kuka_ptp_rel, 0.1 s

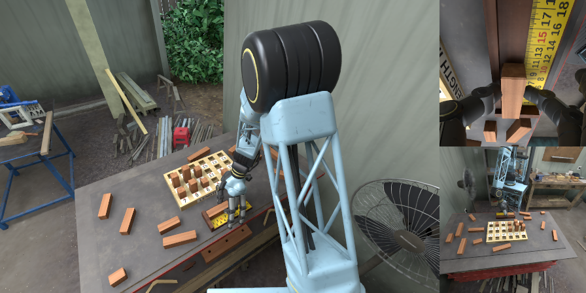R joints -23 29 -15 126 42 42 124, 510 175 63, -19 30 -93, -86 -50 1, 27, tips 0 -26 175, 30 95 177, 0 24 177, -30 95 176. Torso joints 492. Base. Camera 25 202 823, 76 -1 -65, -2 -100 0

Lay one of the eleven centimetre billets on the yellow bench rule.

PTP_REL {A1 -0.02, A2 0.06, A3 0.00, A4 -0.07, A5 -0.01, A6 0.02, A7 0.05}
GRIP(27.1)
